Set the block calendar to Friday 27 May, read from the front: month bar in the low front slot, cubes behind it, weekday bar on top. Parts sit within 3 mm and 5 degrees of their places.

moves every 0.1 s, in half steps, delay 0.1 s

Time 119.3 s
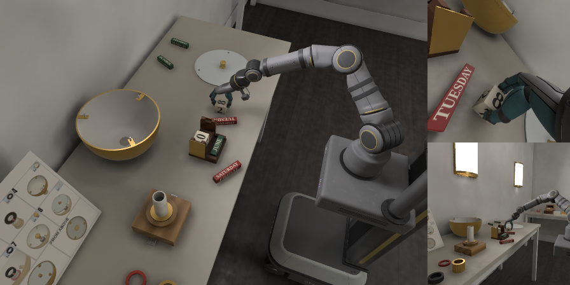C552 R519736482500600500403500523043t513510605i518565606m503566606e615657459

Rt501516498i500493499m500495499
hold
R500494500t501515498i500491499m500494499
R499478498
R496456493
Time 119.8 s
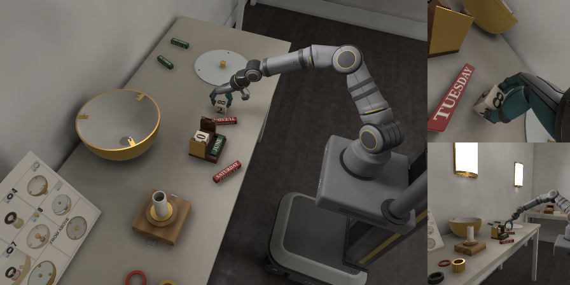C552 R519736482500600500403500523041t513512604i518565605m503566605e615657459

R490432476500502500500e508472480
R483412457499504498500e504462469
R477408436500506500500e498456456
R472412422500506500500e492456448
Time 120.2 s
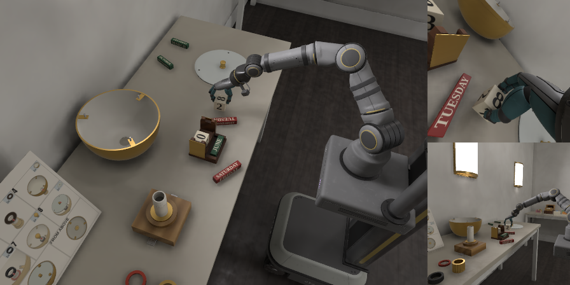C552 R518726479500600500403500523041t513511604i518565605m503565605e616653456

R469422411500508500500e487460444
R465430403500508500500
R462438398500508500500
R461448396500508500500
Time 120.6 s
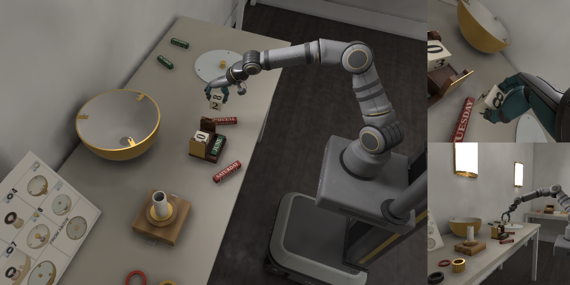C552 R513713465500600500404500528041t513511604i518565605m503565605e614646447

R461464392
R461480392500506500500
R468500413500506500500
R479518441
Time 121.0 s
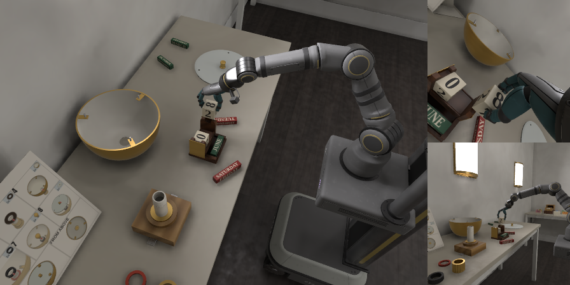C552 R506706445500600500405500532041t513511604i518565605m503565605e608643436

R490520471
hold
R499504498
hold
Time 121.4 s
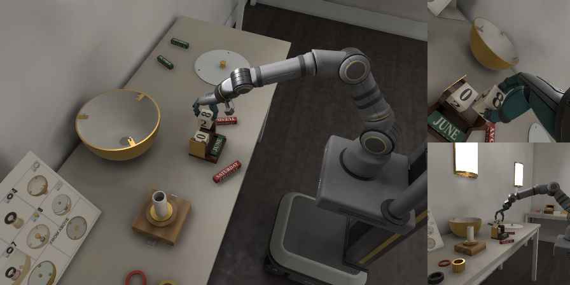C552 R504709440500600500406500533041t513511604i518565605m503565605e606644435

hold
hold
R501510502
R501518502499498503500
R502522504
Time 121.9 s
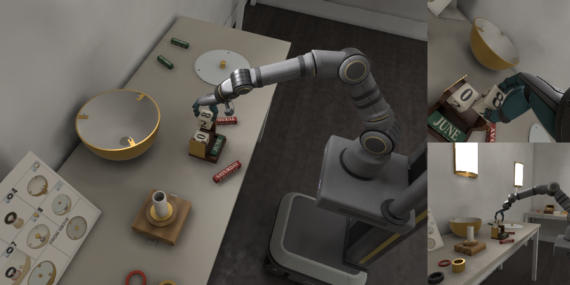C552 R504709439500600500406500533041t513511604i518565605m503565605e606644435

R502518504
R500512504
R500508504
R502506504
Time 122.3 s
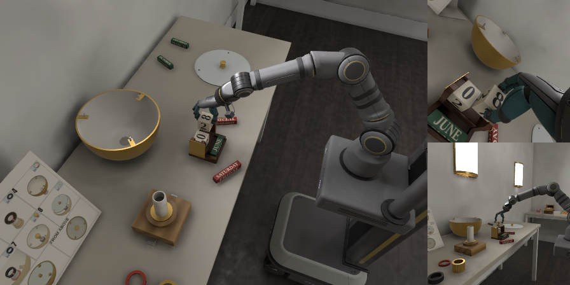C552 R504713440499600500405499532041t513511604i518565605m503565605e606644435

R501508502
R501512502
R500518500
R500530500
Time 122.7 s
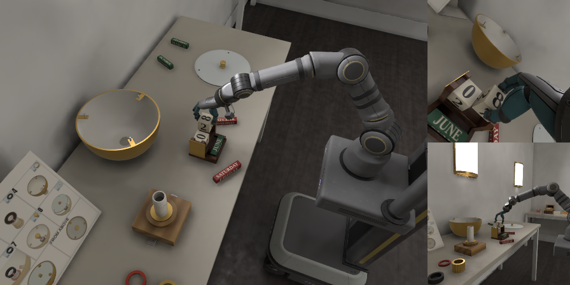C552 R504714440499600500405499532041t513511604i518565605m503565605e605645435

R500540500
R500546500
R501546502e487514506
R500538500
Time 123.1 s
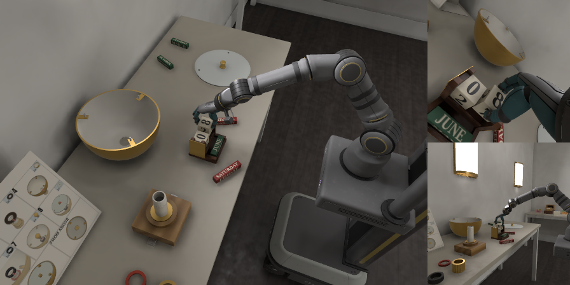C552 R504721440499600500405499532041t513511604i518565605m503565605e603646435

R501528502
hold
hold
R501502502
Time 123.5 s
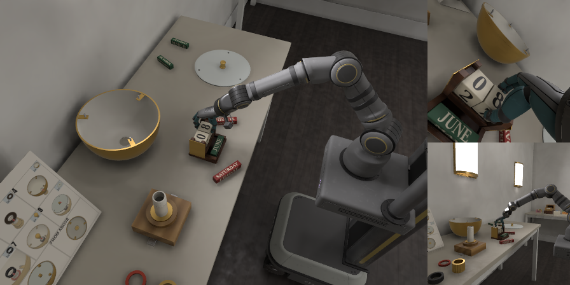C552 R504725440499600500405499532041t513511604i518565605m503565605e602648436

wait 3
R500500500t500507499i500495499m500497499
R500502500t500499500i500499500m500499500
R500500500i500501500m500501500
R500498500t500499500i500502500m500502500
R501488502t500499500i500503500m500503500
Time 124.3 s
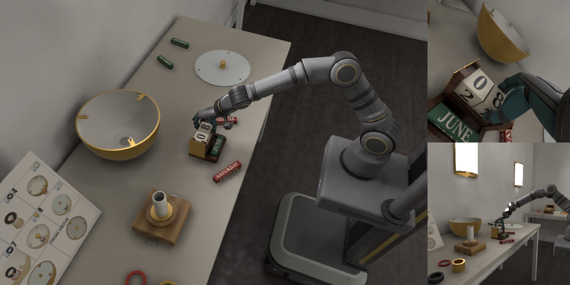C552 R504726440499600500405499532044t513509604i518566605m503566605e602648436

R501476502t500498500i500503500m500503500
R501458502t500492500i500508500m500508500
R501446502t500494500
R500454500
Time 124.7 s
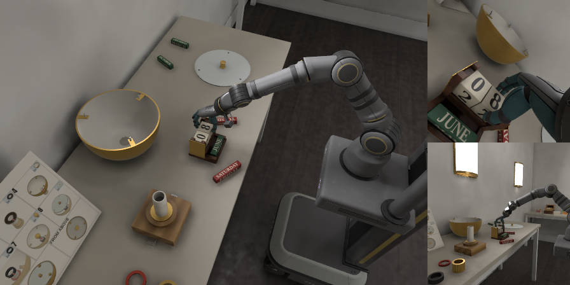C552 R504723440499600500405499532051t513507604i518570605m503570605e603647436

hold
hold
R500496500
hold
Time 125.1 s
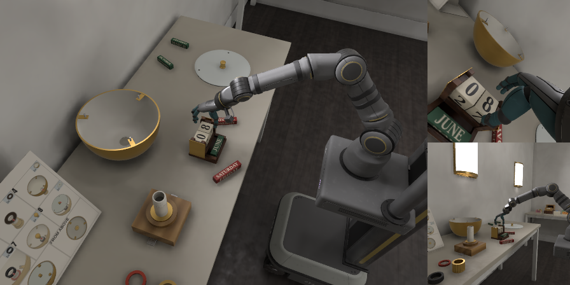C552 R504717440499600500405499532060t513503604i518575605m503575605e604645436

hold
R509488487500506500500t500506500i500495500m500494500
R520480468500514500500t500511500i500490500m500489500
R537478439500524500500t500505500i500497500m500499500
R551484414500534500500t500501500i500499500m500499500
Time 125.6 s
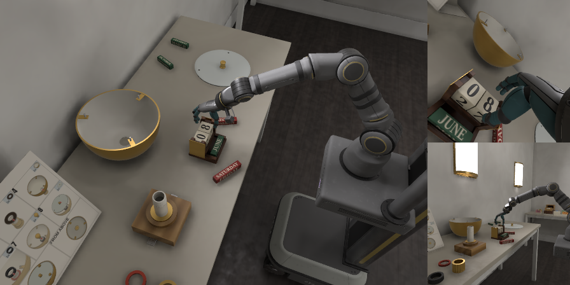C552 R505716438499600500406499535050t513508605i518571605m503570605e605644434

R560498401499540498500t500503500i500496500m500497500
R563512394499544498500i500496500m500496500
R561532398499544498500t500501500i500498500m500498500
R556548402500544500500t500501500i500499500m500499500e490498454
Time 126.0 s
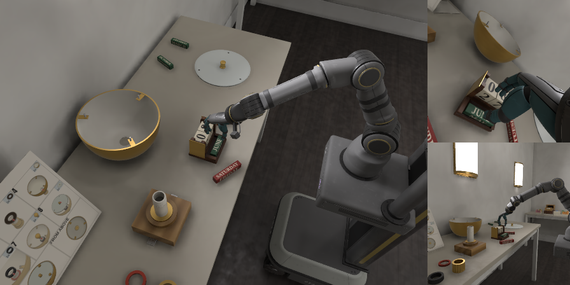C552 R515715420500600499417500556042t513512605i518566605m503567606e610637420

R549570415500540500500t500507499i500495499m500497499
R540586433500536500500t500501500i500499500m500499500
R527586455500528500500t500506499i500496499m500497499
R515570477500520500500t500498500i500501500m501500500
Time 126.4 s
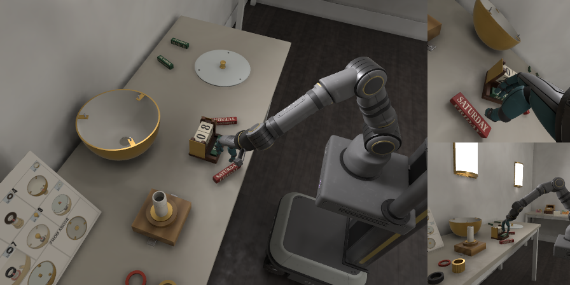C552 R522725408500600500430500572036t513516604i518563605m503565605e606638415

R506544490i500501500
R504522498
hold
Rm499500500
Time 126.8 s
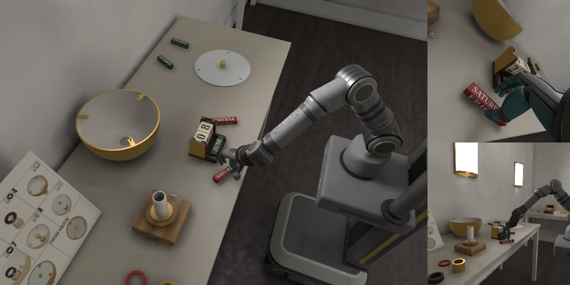C552 R524734404500600500437500578037t513514604i518564605m504565605e602642412

hold
hold
R499510503t500505500i500496500m500495500
R499522503499500498500
R499528503i500496500m500495500
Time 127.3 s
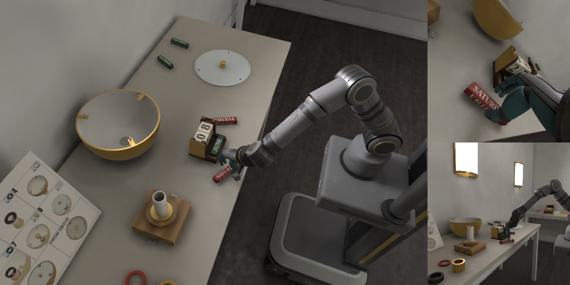C552 R524735404500600500437500578037t513515604i518564605m503564605e601642412

R499524503t500504500i500496500m500495500
R501516502i500496500m500495500
R501510502t500503500i500496500m500495500
Rt500503500i500496500m500495500
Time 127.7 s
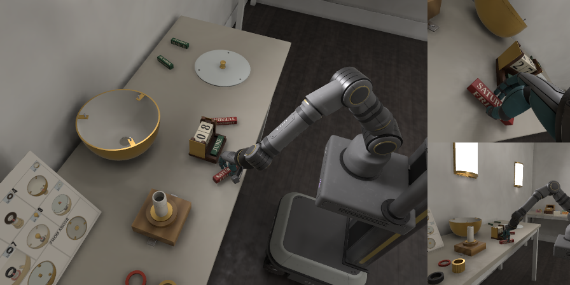C552 R524739404500600500437500578025t513520604i518558605m503557605e599644412

Rt500503500i500496500m500495500
Rt500501500i500496500m501500500
Rt500499500i500496500m500501500
Rt500502500i500499500m500498500
